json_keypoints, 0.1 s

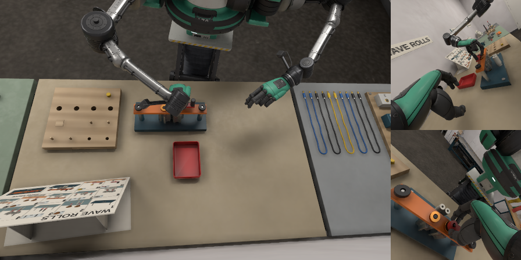R 386 -50 152, -4 11 -99, -98 -19 1, 19, tips 16 29 124, 24 63 125, 6 63 125, -10 43 56, -22 41 51. L 339 243 175, 32 -39 -87, -55 67 -50, 50, tips 15 -14 124, 24 -79 126, 6 -79 126, -10 -41 66, -22 -39 59. Base. Camera 827 5 924, -41 3 -91, -13 99 9
{"right": {"points": [390.5, -63.5, 271.2, 405.2, -46.4, 151.8, 367.0, -53.8, 152.3], "thumb": [15.7, 29.2, 124.0], "index": [23.8, 63.2, 125.1], "middle": [6.5, 63.0, 125.4], "ring": [-10.0, 42.7, 56.0], "little": [-21.7, 41.4, 50.7]}, "left": {"points": [300.4, 289.6, 278.9, 319.3, 266.9, 157.4, 357.8, 219.8, 192.4], "thumb": [15.1, -14.2, 124.2], "index": [23.8, -79.4, 125.7], "middle": [6.1, -79.2, 125.7], "ring": [-10.0, -40.5, 65.7], "little": [-21.6, -38.8, 59.4]}, "base": [0.0, 0.0, 0.000]}

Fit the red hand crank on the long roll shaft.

{"right": {"points": [390.6, -63.6, 265.8, 398.0, -47.8, 146.5, 374.5, -52.3, 146.8], "thumb": [16.9, 48.9, 118.0], "index": [22.4, 53.9, 122.2], "middle": [5.5, 52.1, 121.1], "ring": [-10.5, 42.2, 56.5], "little": [-21.3, 41.4, 50.7]}, "left": {"points": [300.3, 289.4, 279.0, 319.2, 266.8, 157.5, 357.7, 219.6, 192.5], "thumb": [14.6, -13.9, 124.2], "index": [24.1, -80.0, 125.6], "ring": [-10.1, -40.6, 65.9], "little": [-21.4, -38.7, 59.4]}, "base": [0.1, -0.1, 0.000]}
